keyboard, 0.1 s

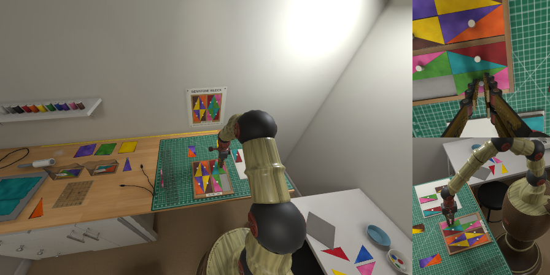R 109 823 587, 0 100 -1, -2 1 100, 10. Base. Camera 863, 0 69 73, 100 0 0

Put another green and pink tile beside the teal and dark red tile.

> w1 z17
